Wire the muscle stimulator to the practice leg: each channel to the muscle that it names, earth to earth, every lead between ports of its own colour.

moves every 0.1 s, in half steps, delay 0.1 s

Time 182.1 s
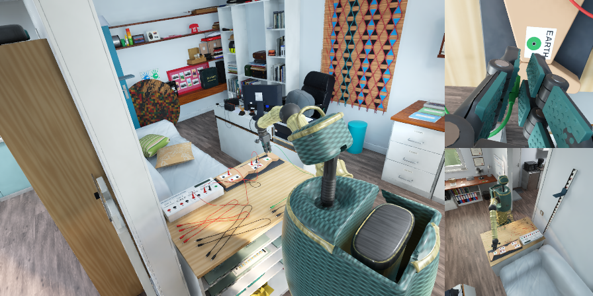C529 R563747676522597506470501595011e582632569

R488522505505502487500
R492510498
hold
hold
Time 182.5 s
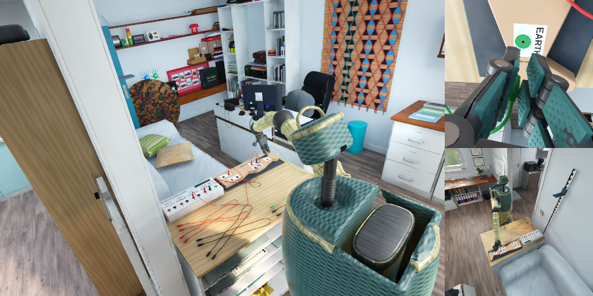C529 R561750678530595509471501596011e572640569

hold
R499500497
hold
R502498496
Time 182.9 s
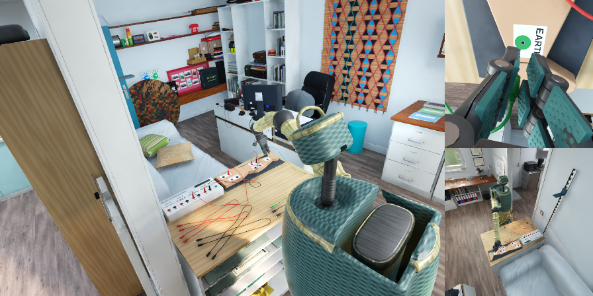C529 R561751678530595508471501596011e572641569

hold
hold
hold
R484510496
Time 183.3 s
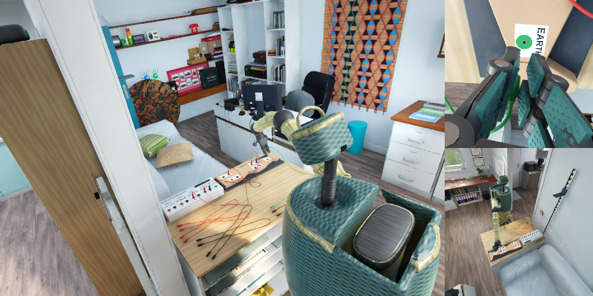C529 R562751678530595508471501596011e572640569

R472524493
R475536495
R490538497
R498528499
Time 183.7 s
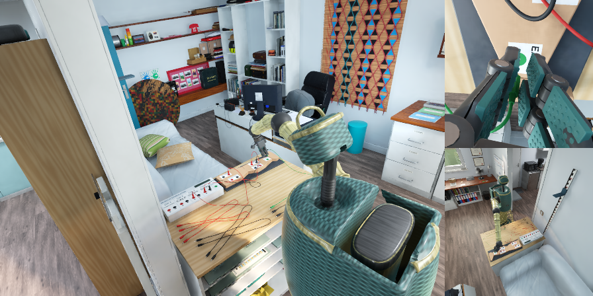C529 R557757677530595508471501596011e570644570

R499514497
R498504499
hold
hold
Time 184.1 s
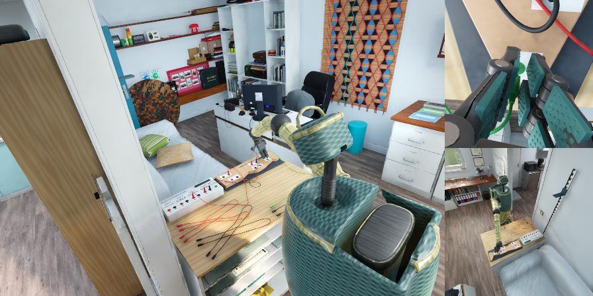C529 R557760677530595508471501596011e569647570

hold
R499498497
hold
R499500497
